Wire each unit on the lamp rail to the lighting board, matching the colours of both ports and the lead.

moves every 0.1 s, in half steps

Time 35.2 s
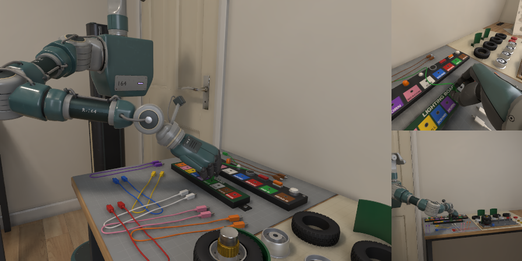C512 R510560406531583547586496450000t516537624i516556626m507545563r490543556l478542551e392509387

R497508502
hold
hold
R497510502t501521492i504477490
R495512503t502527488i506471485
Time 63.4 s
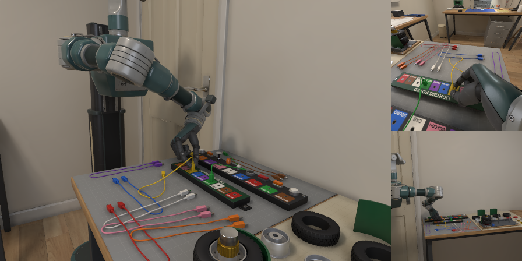C512 R496562426532580449416499446000t516538623i516557625m507545562r490543556l478542551e457491410

R499510506
R500504503
R500498503
R500498503
R500498503
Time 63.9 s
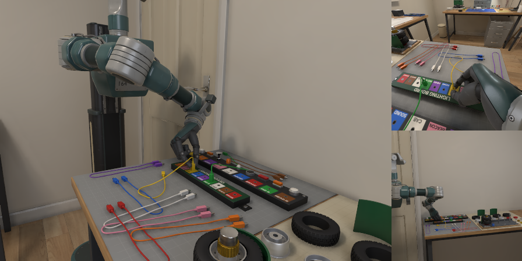C512 R496561426532580449416500446000t516538624i516557625m507545562r490543556l478542551e456490410

hold
Rt502524489i505476488r499500499
Rt501516494i503484493r500500499
Rt500505498i501494498
Rt500499500i500501500r500500501
R500500503t500499500
Rt500499500i500501500
Rt500498500i500501500
Ri500501500
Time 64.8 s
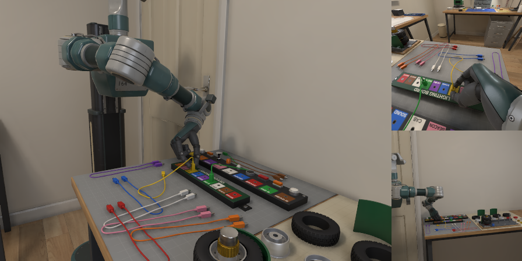C512 R496561426532580450416500446002t515535624i516560625m507545562r490543557l478542551e456490410

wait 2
R498498501
R497496502
R491486511t500498500m500500502r500499502l500499501
R486474522i500501500m500499507r500498503l500498504e504482502
R485466528503502500500t500498500m500499505r500499503l500499503e509466506
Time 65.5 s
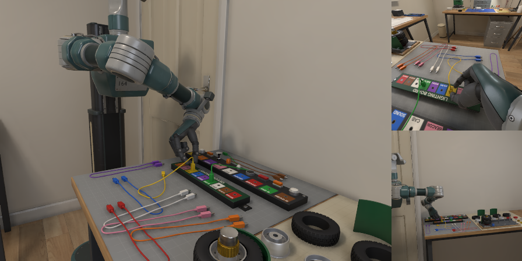C512 R494559428532580450416500446004t515533624i516561625m507544565r490542559l478541553e457488410

R485462528506508505500i499501500m499499507r500497504l501499506e507464507
R488460521514516510500m499500505r500498504l501499504e502468499
R492460513520522511500m500500505l501499504
R497466500522526511500i500501500r500500502
R501468484524526510500r500500502l500500501e488456489
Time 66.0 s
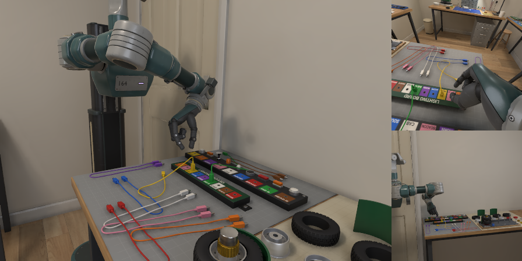C512 R491549432519588457409500459005t515532624i515562625m507543573r490539564l479539559e456481409

R503476473524526510500e485446489
R503480469526526509500r500501501e480458485
R502490464526526506500r500501501e477476482
R503496459525526504500e477482482
R503498459525526504500e475498478
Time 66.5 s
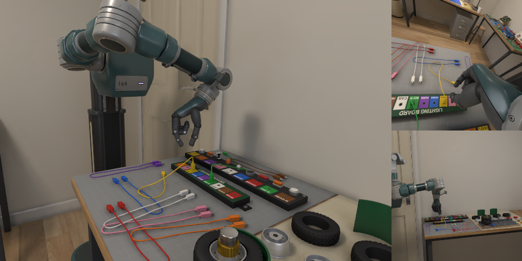C512 R491545425505597475402500480006t515532624i516563625m507543574r490540566l479539560e450471404

R501498460527526503500e473512475
R498500460526526502500e473518475
R500500458524526500500
R500500458526526499500
R498500460526526499500
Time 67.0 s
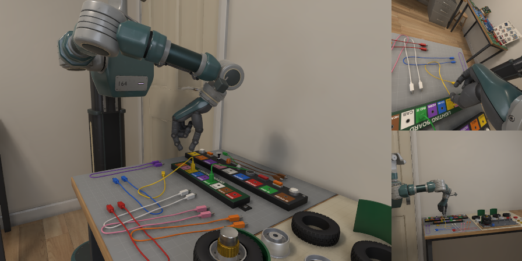C512 R491545413499600501400499508006t515532624i516563625m507543574r490540566l479539560e442475398

R498500460525524497500e480512485
R500500461524524496500e483500490
R500500461524526493500
R497500461524528493500
R497500461523526491500
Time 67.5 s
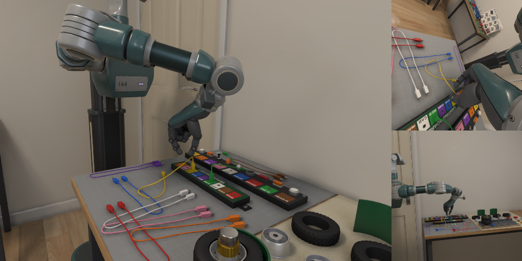C512 R491545403507597524405499532006t515532624i516563625m507543574r490540566l479539560e436478394

R497500461522526489500
R495502462524526488500
R495504462524526488500
R496510463521526488500
R497518465520526486500
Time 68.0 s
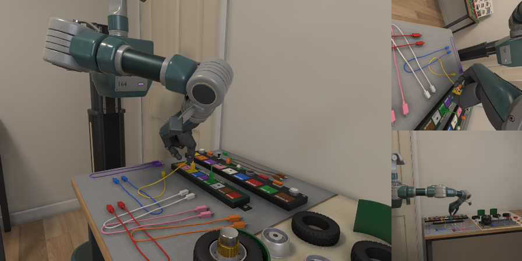C512 R491546392525588541416499554006t515532624i516563625m507543574r490540566l479539560e430485390

R495534469520526483500
R494550475519526482500
R493558480517526483500
R494554487517526483500
R495540496514522485500
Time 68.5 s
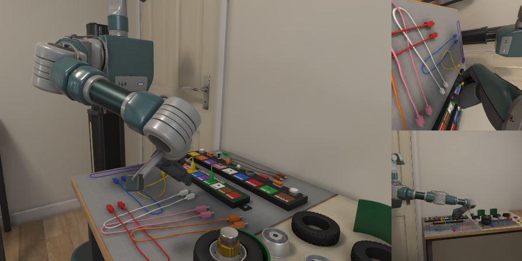C512 R491558385548574546431499572006t515532624i516563625m507543574r490540566l479539560e423497389

R496524501509514489500
R500510503503508493500
hold
R500500503500500500500
hold
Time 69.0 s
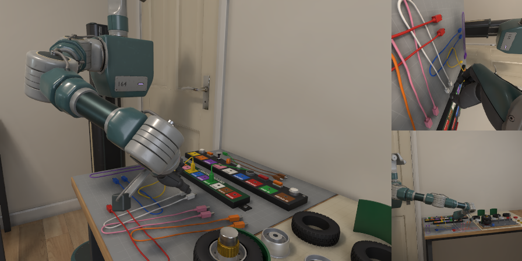C512 R491561385556569546436500577006t515532624i516563625m507543574r490540566l479539560e419500388

hold
hold
R508502511500496500500
R514508517500494500500
R515516518
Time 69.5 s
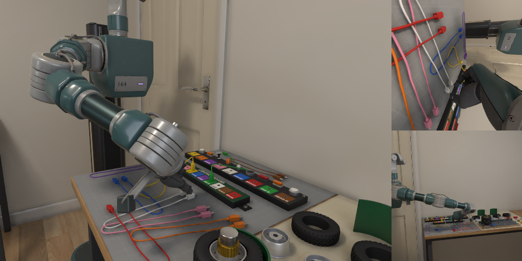C512 R493563386554569547435500576006t515532624i516563625m507543574r490540566l479539560e422501389

R511518512
R506518508
R502516506
R501514504
R500508503
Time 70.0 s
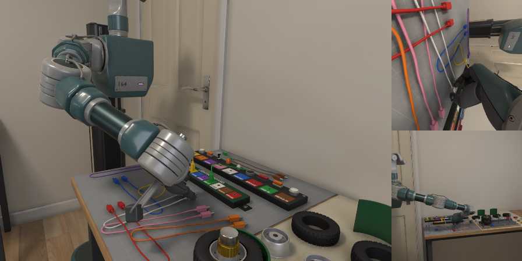C512 R494567388554569548434500575006t515532624i516562625m507543574r490540566l479539560e425504391

R500504503
hold
hold
Rt500502500i500498500
Rt500504499i500496499m500500497r500500497l500500498
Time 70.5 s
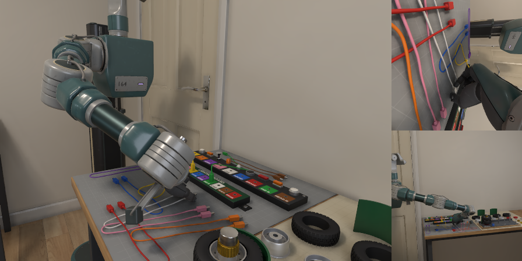C512 R494568388554569548434500575006t515532624i515562625m507543574r490540566l479539560e425504392

Rl501500497
Rm500500497r500500497
Rt500501500m500500497r500500497l500501498
Rr500501498l500501498
hold
hold
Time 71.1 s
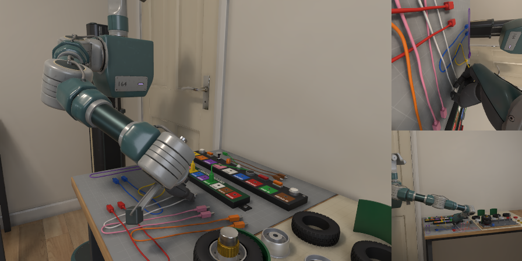C512 R494568388554569548434500575001t515535623i516559624m507544569r490541561l479540555e426504392

R500494503t500499500i500500501m500500501r500500501l500500501
R500488503t500497501i500502501m500500502r500500502l500499502
R499480506t500496501i500503501m500499504r499501503l500498503
R498476504r500500502
R488472494m499500502r500500502l500500502
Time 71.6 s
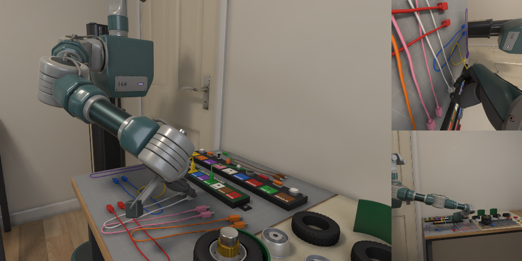C512 R494565388554569547434500575005t515532624i516562626m507543572r490541564l478538558e424502390

R480470485m499501502
R483480490r500500502
R494494499r500499501
R500502503
hold
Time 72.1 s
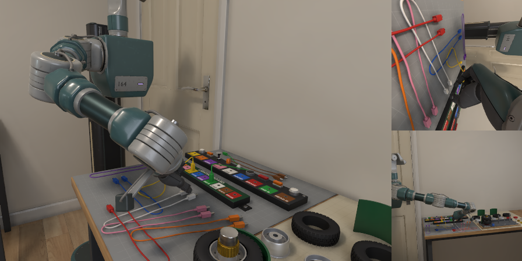C512 R492561385554569547434500576006t515531624i516562626m506544574r490540566l478539559e421500389

hold
hold
R506504508500498500500
R514512512
R516518513500498500500
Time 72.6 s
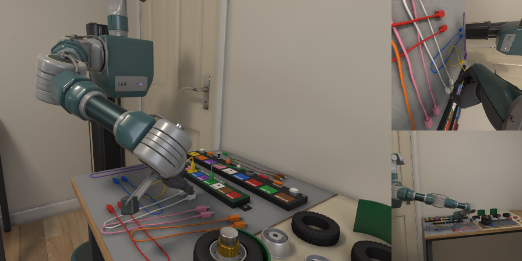C512 R493563386554569548434500575006t515531624i516562626m506544574r490540566l478539559e423501390

R512518511
R506518508
R502518506
R499514506
R499508506
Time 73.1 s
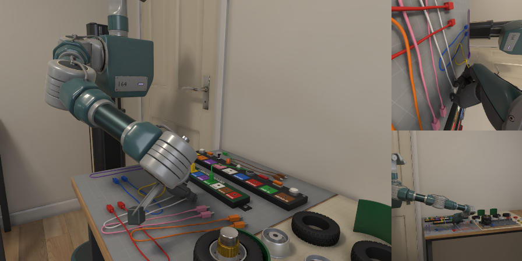C512 R495568387554569548433500575006t515531624i516562626m506544574r490540566l478539559e427504392

hold
R500500503
Ri499500500
hold
Rt500503500i500496500
Rt500505500i501494500
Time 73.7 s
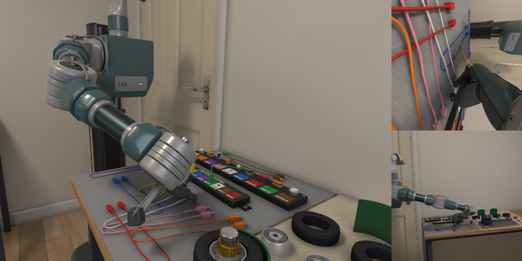C512 R495568387554569548433500575006t515532624i515562626m506544574r490540566l478539559e427505392

Ri501493500
Rt500504500i501492499
Rt500504500i501492499
Rt500502499i501494498
Rt501507498i502490497m500500498r500500498l501500499
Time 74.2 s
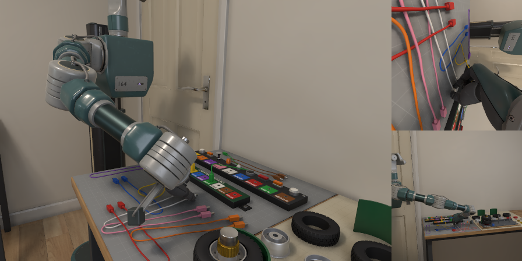C512 R495568387554569549433499575000t515536625i516557627m506544574r490540566l478539559e427505392

Rt501509497i502489496m500500497r500500497l501501497
Rm500500497r500500497
Rt501510497i502489496m500500497r500500497l501500497
Rm500500497r500500497l500500498
Rt501509497m500500497r500500497l500500498
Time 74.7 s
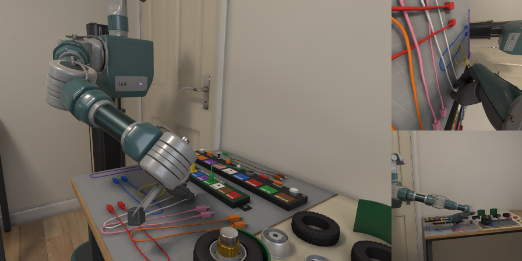C512 R495568387554569549433499575000t515536624i516557626m506544570r490540561l479539555e427505392

hold
R500496503t501511497i502487496m500500497r500501497l500501498
R500478503t502517494i503481493
R500454503499502498500t502516494i503482493m500500497l500501498e484470484
R499436506495510503500t501511496i502488496m500500497r499501498l500501498
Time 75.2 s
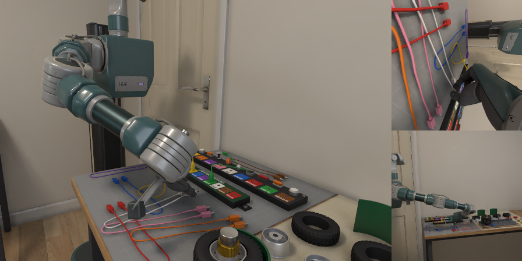C512 R495563387554569548434500575000t515537624i516556626m506544566r490541558l478541552e425502391

R499432508492518510500t501509497i501490497
R502432510492524513500m500501498r500501499
R505436511490528514500r500502499
R505450514490530517500i502490496
R506464515491530519500
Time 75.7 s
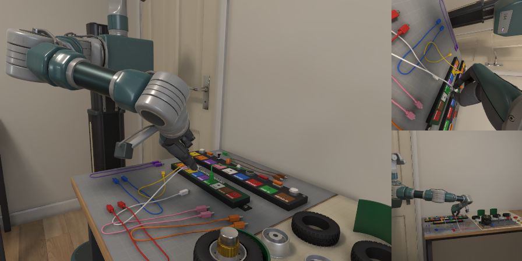C512 R495548389554579529452500588000t515536624i516556626m506545563r490543556l478541551e412489385

R508480514492530520500
R509492513492530520500
R509496513494530519500
R509496513497530520500
R509496513497530520500
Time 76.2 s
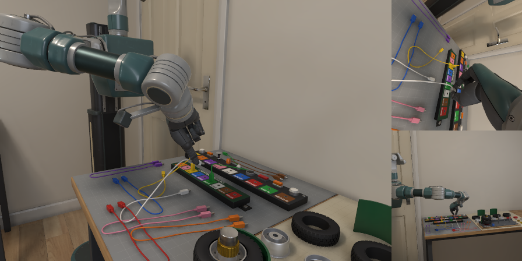C512 R497545391543590510479499598000t515536624i516556626m506545563r490543556l478541551e410483384

R510498515497530520500
R509498513498530521500
R511496512499530520500
R511498512499530520500
R511498512502530520500e521480505
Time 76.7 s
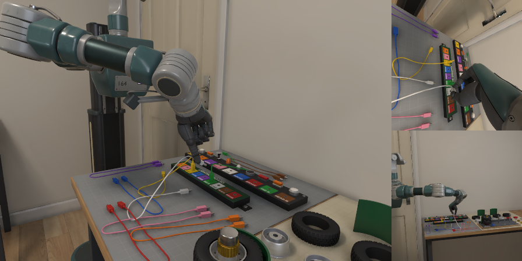C512 R499545393526597499507500600000t515536624i516556626m506545563r490543556l478541551e412479385

R511498512502530520500
R511496509504530519500t502510497i501490497
R510498510505530521500
R511498509507530520500
R511498509508530519500
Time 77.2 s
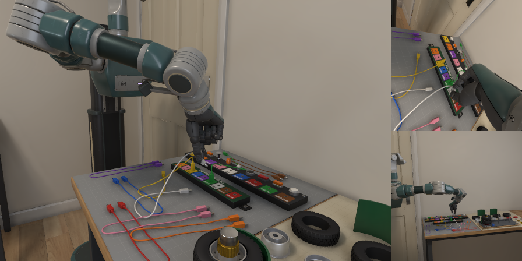C512 R502545395506600498534500594000t515536624i516556626m506545563r490543556l478541551e417474386

R510500508508530519500
R510500508508530519500
R509500509510530518500
R509498509512530516500
R510498508513530515500
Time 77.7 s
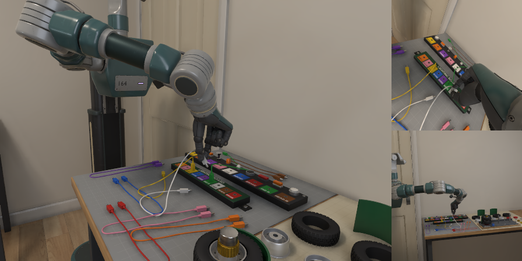C512 R504545397489599508559500580000t515536624i516556626m506545563r490543556l478541551e421474387

R510500508513530515500
R507502507513530515500
R506500505515530514500
R509500506516530513500
R509500506515530511500
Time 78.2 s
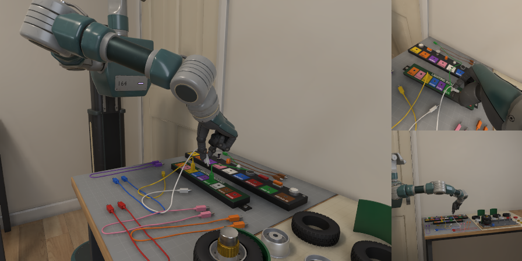C512 R506545399480595526579500561000t515536624i516556626m506545563r490543556l478541551e423475388

R506500505517530510500
R503500505517530510500
R505502504519532509500
R506504505520530508500
R505508507519530506500
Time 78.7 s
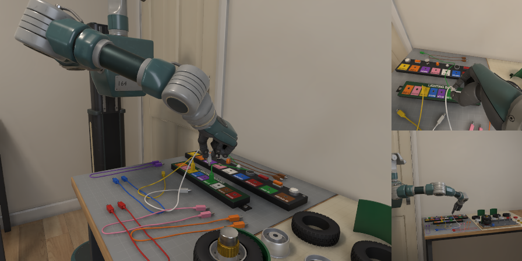C512 R508546400482587547593500536000t515536624i516556626m506545563r490543556l478541551e420477387

R505514507519530506500
R503520505520530503500
R500524503520530503500
R498522501520530503500
R500516503516524501500
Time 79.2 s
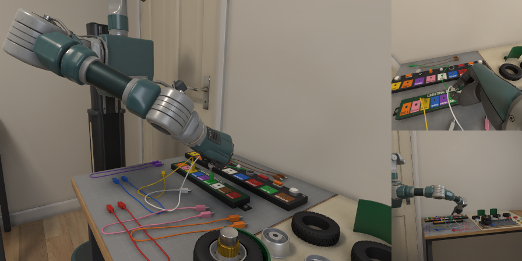C512 R509550401495575565600500508000t515536624i516556626m506545563r490543556l478541551e415483385

R498510501510518500500
hold
R500500503502502499500
hold
R500498503500500500500
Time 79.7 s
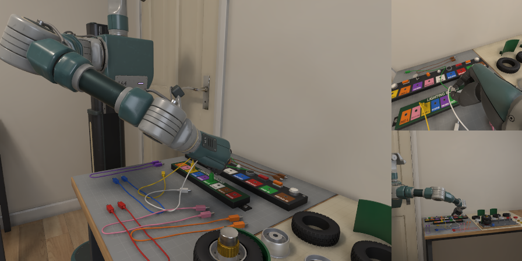C512 R509552401500572569600500500000t515536624i516556626m506545563r490543556l478541551e412485385

R500498503
hold
R501500502
R512508496
R522516489
R525522490502500499500
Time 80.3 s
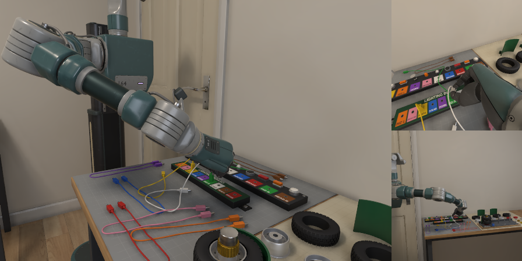C512 R511554400500572569600500500000t515536624i516556626m506545563r490543556l478541551e415487385

R520524491
R511522495
R503516500
R501512504
R500510503
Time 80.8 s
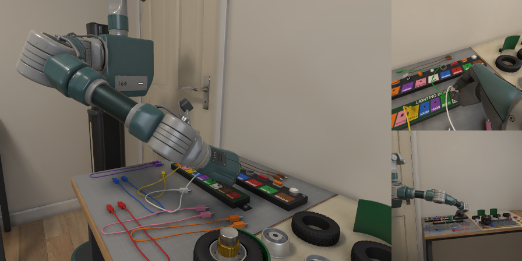C512 R514559398500571570600499500000t515536624i516556626m506545563r490543556l478541551e419492387

R500508503
R500508503
R498508504t502512496i502489496
R498508504t501514495i502487495
R498508504t501515495i502485495
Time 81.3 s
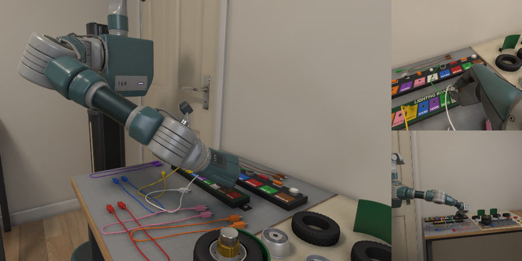C512 R514560398501571570600499500000t517537624i516556626m506545563r490543556l478541551e420493387

R498508504t501516494i503483493
Rt501518493i503481492
Rt501518493i504479492
Ri504480492
hold
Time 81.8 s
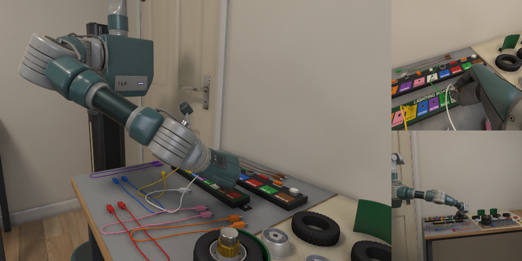C512 R514560398501571570600499500000t517538624i516557626m506545563r490543556l478541551e420493387

Rt501521491i504476489
R496508505t502528487i503469484
R495510503t502529486i503468483
R493514505
R493518505
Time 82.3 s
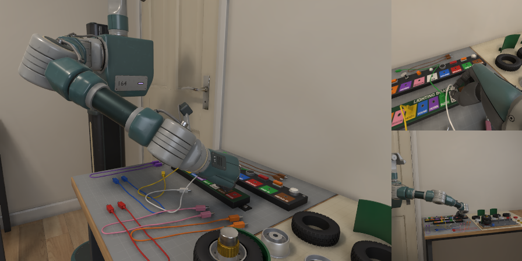C512 R514560398501571570600498500000t517538623i517556626m506545563r490543556l478541551e420493387

R493522505
R493522505
hold
R493518505
R495512506
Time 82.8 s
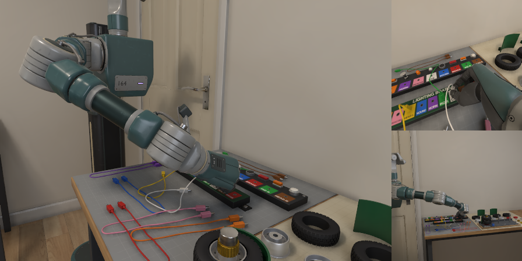C512 R514561397502571570600498500000t517539623i517557626m506545563r490543556l478541551e420494387

R496506508
R496506508
hold
hold
R493512507t502530485i506466481
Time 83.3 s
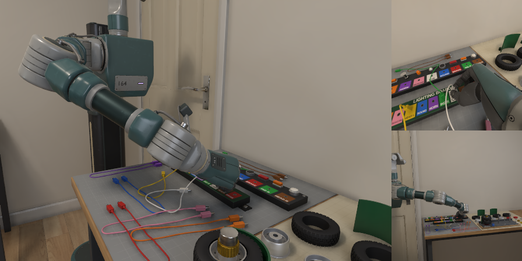C512 R514561398501571570600499500000t517539623i517557626m506545563r490543556l478541551e420494387

R492514506
R490518507
R491522509
R491524509
R490524507t503530485i507465480
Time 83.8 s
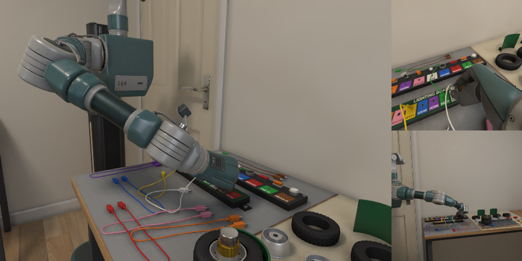C512 R514561398502571570600498499000t517539623i517557626m506545563r490543556l478541551e420494387

R491522504
hold
R492522503
R492522503
R493520505
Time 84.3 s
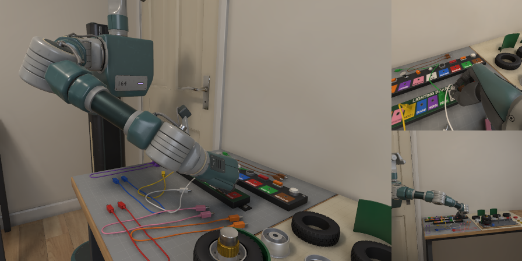C512 R514562397502571570600498500000t518539623i516557626m506545563r490543556l478541551e420495387

R495518506
R494512509
R494504509
R494504509
hold
